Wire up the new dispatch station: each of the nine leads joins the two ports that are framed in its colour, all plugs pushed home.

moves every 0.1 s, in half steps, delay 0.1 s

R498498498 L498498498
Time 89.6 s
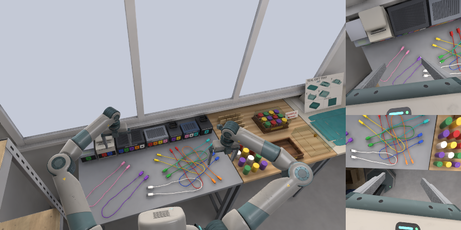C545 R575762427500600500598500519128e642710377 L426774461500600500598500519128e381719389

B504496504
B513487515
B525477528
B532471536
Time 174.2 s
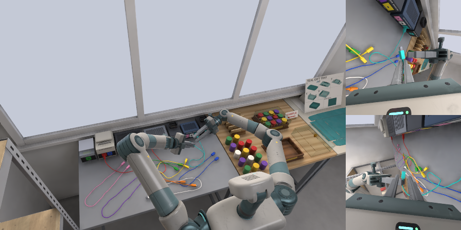C545 R546790490423537448549587490032e663761468 L544792479570559539530425559005e461695400

R489504490
R479508482498498500500
R470514475496498497500
R464516472496498497500
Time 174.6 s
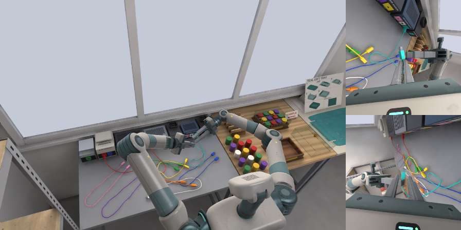C545 R545791489423537448549587490032e662761468 L544792479570559539530425559005e461695400

R464516472496498497500
R471512477
R480508485 L500498498
hold
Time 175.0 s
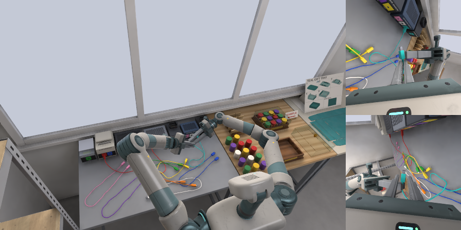C545 R539794484425537446550586488032e658763469 L544792479570559539530425559005e461695400

R497500495
hold
R500498498500500500468
hold
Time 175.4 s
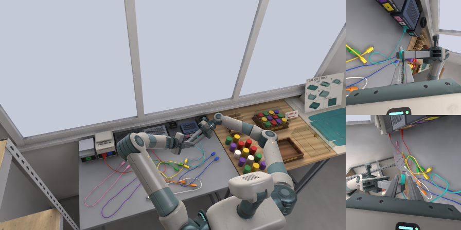C545 R537795483425537446550586488032e657764469 L544792479570559539530425559005e461695400

hold
hold
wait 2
L500498498500500500515
hold
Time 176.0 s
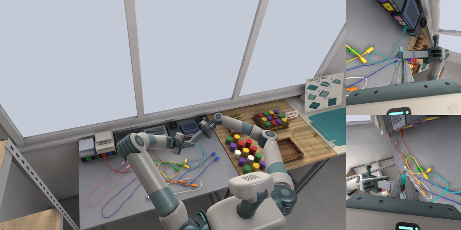C545 R537795483425537446550586488015e657764469 L544792479570559539530425559005e461695400

hold
hold
L491490492
L474476484e479492478
R508500501503502496500 L460464475e464490462
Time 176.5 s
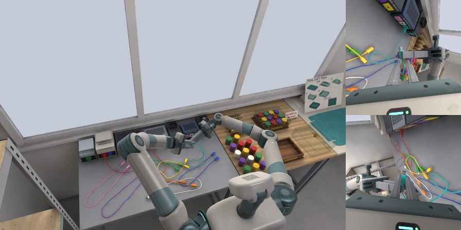C545 R537795483425537446550586488015e657764469 L544792479570559539530425559020e461694399

R518504511504504488500 L452458472e457490452
R540514529511506473500 L448458469e460490449
R567524550515508456500e507424507 L446454469e459490444
R588530567526510441500 L456460474e465492454
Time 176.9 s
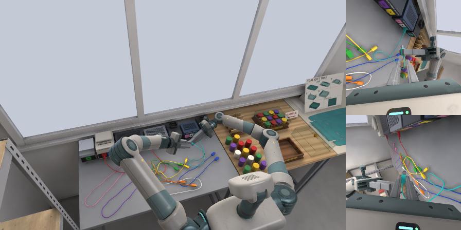C545 R541797486426543448556582489015e658761469 L536785474570559539530425559020e453692390

R601534576535508435500 L475474482
R605538578543504434500
R606540581551500436500
R606542583557494439500
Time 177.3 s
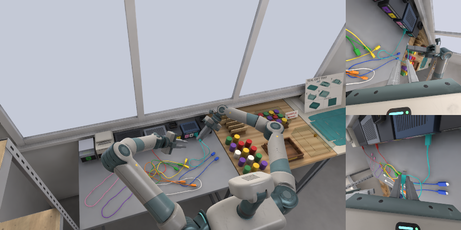C545 R557803499446576464582558500015e660743470 L530780471570559539530425559020e449690383

R604542582563488439500e483428495
R592550582564484446500e476444498 L500498498
R569566583565480452500
R542574574550482466500
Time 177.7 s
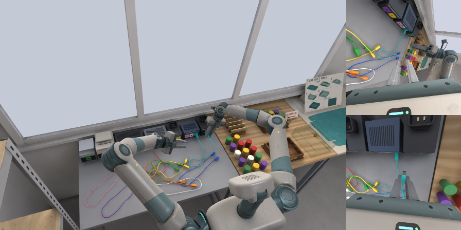C545 R577813517483599500596517522015e657728469 L530780471570559539530425559020e449690383

R515572557530488481500
R498556536
R495536519
R497516508
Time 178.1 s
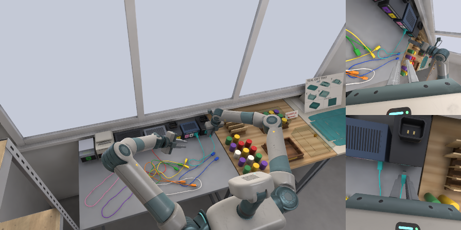C545 R580825527494599516595500530015e652733470 L530780471570559539530425559020e449690383

hold
hold
hold
hold
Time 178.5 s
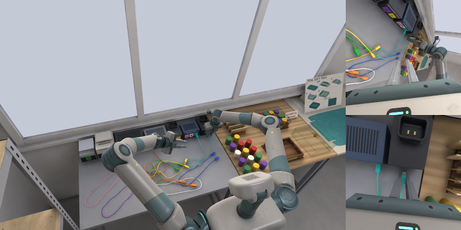C545 R580826528494598517595501530015e651733471 L530780471570559539530425559020e449690383

R497500504
R496498510500502498500
R496498513
R495498515
R492498521
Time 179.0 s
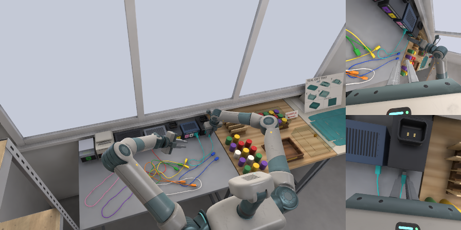C545 R579826530495598517596500529015e649734471 L530780471570559539530425559020e449690383

R491498527
R491496527
R492494525
R494494523
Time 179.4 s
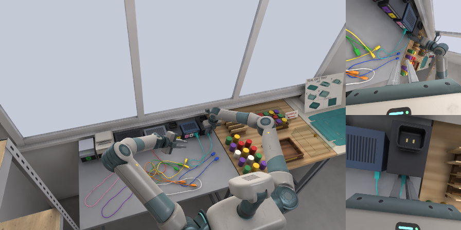C545 R578827533496599515596500529015e645736472 L530780471570559539530425559020e449690383

R494494525
hold
R495494517
R498494510
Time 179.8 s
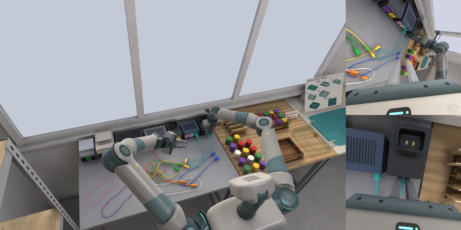C545 R578827534496599514596500529015e644737472 L530780471570559539530425559020e449691384

R500494500
R501494496
R501494494
hold
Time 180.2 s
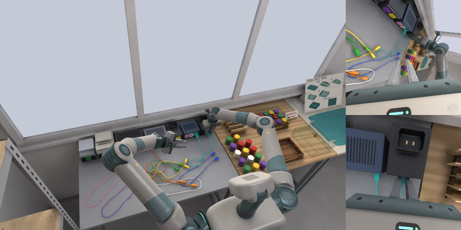C545 R578827534496599516596499529015e646736472 L530780472570559539530425560020e449691384

hold
hold
hold
R501494494500500500510
hold
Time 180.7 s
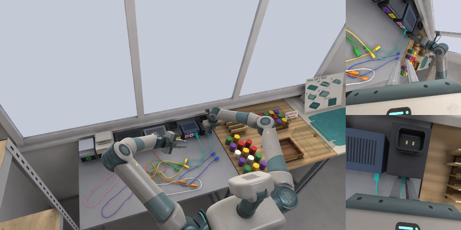C545 R578827534495598517596500529015e646736472 L530780471570559539530425559020e449690383

R501494494
hold
R500496498 L498500500500498500510
R501482494 L492500499500488502500
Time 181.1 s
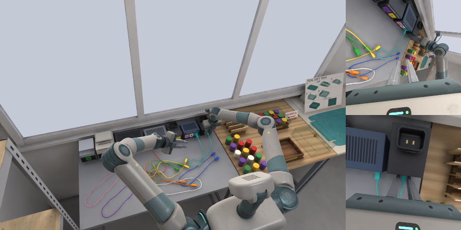C545 R578826533495599517596500529025e646735471 L530780471570559539530425559020e449690383

R504462488 L484502497497476504500
R508444479 L476502496495464505500e491490478
R513434472e522458491 L470506495495456507500e493490481
R515428470e524452488 L476504498497462506500
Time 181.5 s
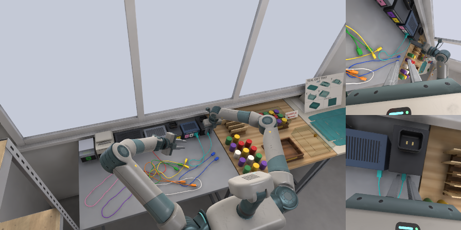C545 R579820531495598517596500529025e650730470 L526781471562562548521427565030e447689379

R512442476 L486502500500476502500
hold
R503490494
hold
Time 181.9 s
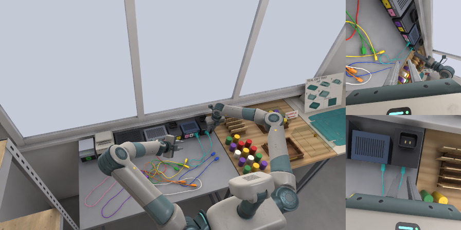C545 R581811527495598517596500529025e653725469 L524782471553563556513428568030e447688378

hold
hold
hold
R497490483500500500505 L497498495
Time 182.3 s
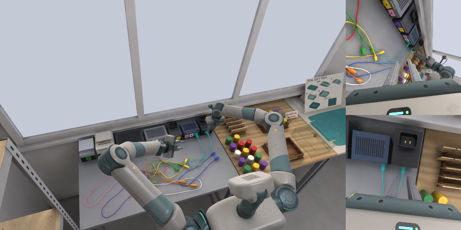C545 R581811527495599517596500529025e653725469 L524782471554563556513428568030e447688378

R491480468 L491498494500498498500
R484462439502498502500 L481500491504494499500
R478446411504498503500 L474500488508492503500
R474434390 L468500485513490516500e485504481
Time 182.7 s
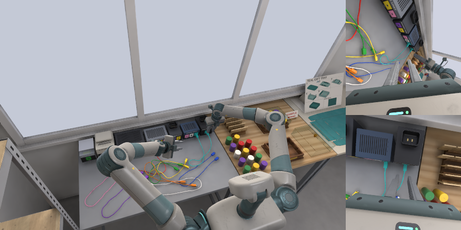C545 R579808522495598517596500529030e654722468 L522782471553562557512428568030e445689376

R473430384502498500500 L466500484515490531500e502488488
R473432384502498500500 L466502484512490540500e519472495
R473438392 L464504486505492545500e534460504
R480452416 L464504486496494548500e547450510
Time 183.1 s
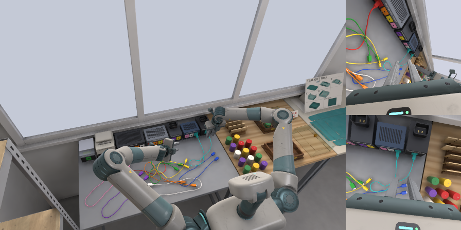C545 R575796502494598520595500531030e658711464 L516782468540564566519424563030e444688373

R486466441500500502500 L464504486492498549500e559446514
R493482468 L466504484486502548500e564446517
L466504484482506550500e568448519
R501496496 L464502486476510547500e567452521
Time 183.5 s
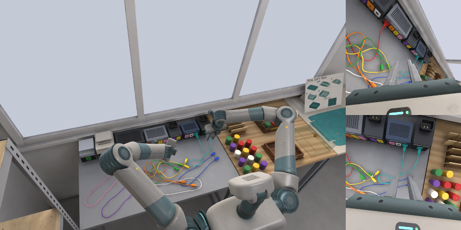C545 R572789490493598520595500531030e658706462 L509783466517576563539436566030e453679374

L464502486470514544500e557466524
L466502486467520541500e530492527
L472502485464526537500e501522533
L472504485460532532500e475548538
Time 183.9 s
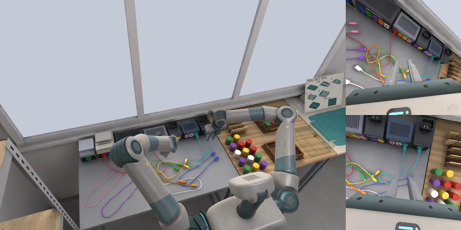C545 R572789490493598520595501531030e658705462 L503784464499587548560462571030e462672377

L468504485457536527500e465564541
L466502482460536522500e461570538
L466502482467532515500e461564528
L470500485478522509500e465554516
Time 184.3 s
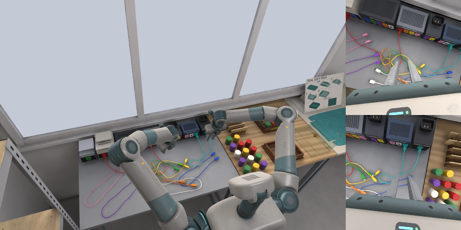C545 R572789490493598520595501531030e658706462 L497785461490596526578491562030e457682383

L478500488489512504500e472540510
L487500492e481528505
Le491516505
L498500498
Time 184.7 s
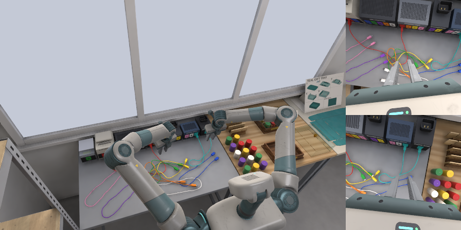C545 R571789490493598520595501531030e658705462 L493785459489598517584500554030e451689385

hold
hold
L504482503
L509462508498500500500
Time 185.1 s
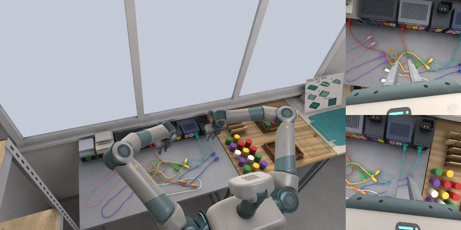C545 R572789490493598520595501531030e658705462 L492785459489598517584500554030e450690384

L519426517494500497500
L528398525491500494500
L533374532489500494500e545468520
L535366534487500492500e555464523
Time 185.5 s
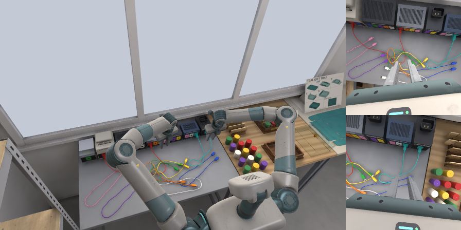C545 R571789490493598520595501531030e658705462 L496771463491599513584500554030e453687385

L537362535487500492500
L537364533489500492500
L535368532489500494500
L532376530491500494500e576480541
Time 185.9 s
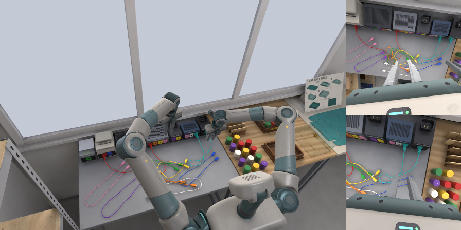C545 R572789490493598520595501531030e658705462 L502746470496600505584500554030e463681390

L524402524493500495500e569484536
L518432515494500497500
L509466506
L502486500
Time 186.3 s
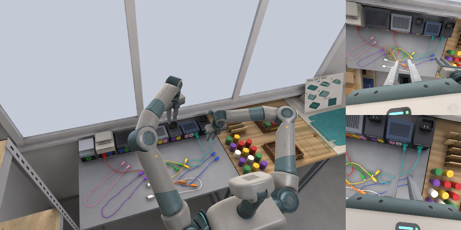C545 R572789490493598520595501531030e658705462 L507729474500600500584500554030e476677396

hold
hold
hold
B500501500
B501507503
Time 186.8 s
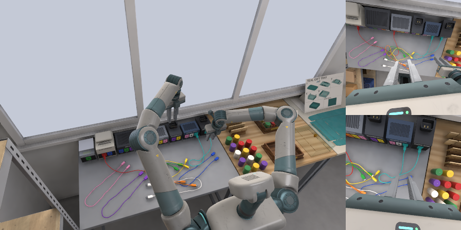C545 R572789490493598520595501531030e658705462 L506729474499600500584501554030e476677396

B504518507
B507531512
B509542518
B510551522
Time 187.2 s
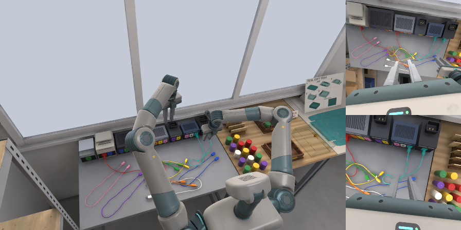C545 R559789489492598520594501533030e641705463 L494729472499600500583501556030e461677390

B511558524
B511561525
B511560525
B511557524
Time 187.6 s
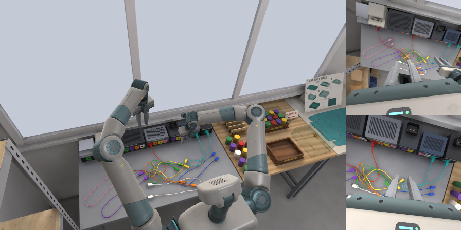C545 R525789484491598519592501539030e614705463 L461729462499600500579501562030e439677381

B510552522
B509544518
B507533514
B504520509
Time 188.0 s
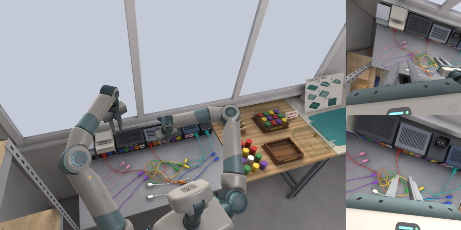C545 R491789476490598519589500545030e582705462 L429729450500600500575500567030e413677368

B501508504
hold
hold
hold
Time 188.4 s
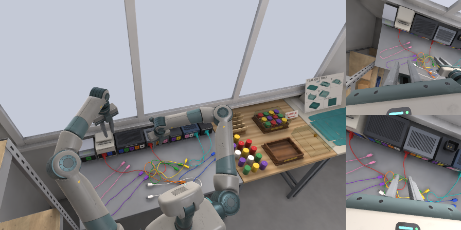C545 R484789474490598518588500547030e575705461 L423729447499600500574500568030e407677365

hold
hold
hold
hold
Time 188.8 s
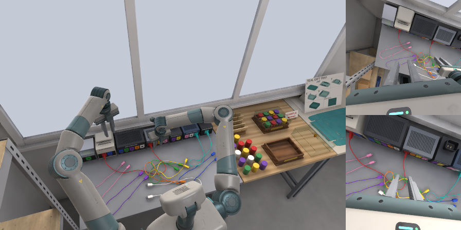C545 R484789474490598518588501547030e575705461 L422729447499600500573501568030e407677365

hold
R485504495502508500500 L500480498
R464512494502516500500 L500458498
R429524490504532501500 L500418498
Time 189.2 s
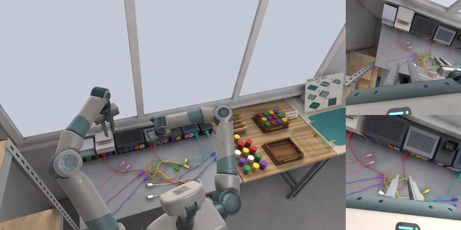C545 R484789474490598519589501546030e574705461 L423728447499600500573501568030e407677365

R401532488506546501500 L499388496
R385538485508554501500e346508487 L501372496
R385538485508554501500e343514478 L501376496
R395536485508550501500e358520474 L501402496500500500500e585486540
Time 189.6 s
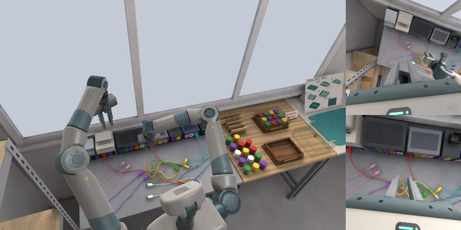C545 R465796472496597524598499518030e546706459 L422708448500600500574500568030e419672370

R411530487506542503500e379524474 L503434496e576486529
R423526489506538503500 L503460494e571486522
R427526490506536501500 L503468494e570490520
R413538489508542499500 L503476496e554498519
